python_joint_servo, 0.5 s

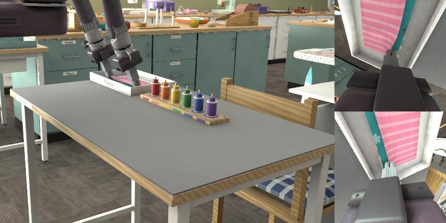R joints -36 68 21 65 -57 15 2, 513 80 33, 37 -1 -93, 93 -2 37, 2. L joints 16 41 73 39 50 8 -155, 518 294 32, 38 -1 -93, -93 2 -38, 2. Torso joints 820. Base. Camera -353 -1255 378, 58 76 -28, 80 -60 3
right.servo_j([-0.631, 1.193, 0.359, 1.134, -1.002, 0.270, 0.032])
right.gripper.move(0.002)
left.servo_j([0.277, 0.711, 1.280, 0.684, 0.869, 0.148, -2.711])
left.gripper.move(0.002)
torso.move(0.820)
base.move(0.000, 0.000, 0.000)

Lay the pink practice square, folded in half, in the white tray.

right.servo_j([-0.635, 1.188, 0.373, 1.125, -1.020, 0.275, 0.052])
right.gripper.move(0.020)
left.servo_j([0.276, 0.707, 1.288, 0.678, 0.872, 0.148, -2.713])
left.gripper.move(0.020)
